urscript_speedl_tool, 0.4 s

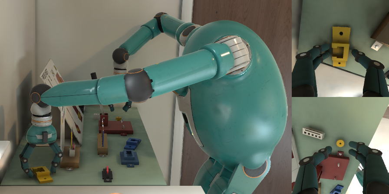R -95 505 1964, 1 100 0, 94 -1 34, 42, tips 0 -30 146, 12 29 146, -12 29 147. L -295 545 1309, -1 100 0, 88 1 48, 56, tips 0 38 146, 12 -36 147, -12 -36 146. Base. Camera 566, 1 22 97, 100 -5 0

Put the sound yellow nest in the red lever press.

speedl(in_tool([0.000, 0.000, 0.000, 0.00, 0.00, 0.00]), a=5) # right
rq_move(170) # right
set_thumb([0.000, 0.000, 0.000]) # right
set_index([0.000, 0.000, 0.000]) # right
set_middle([0.000, 0.000, 0.000]) # right
speedl(in_tool([0.000, 0.000, 0.007, 0.00, 0.00, 0.00]), a=5) # left
rq_move(162) # left
set_thumb([0.000, -0.015, -0.003]) # left
set_index([0.000, 0.012, 0.000]) # left
set_middle([0.000, 0.012, 0.000]) # left
set_base([0.000, 0.000, 0.000])
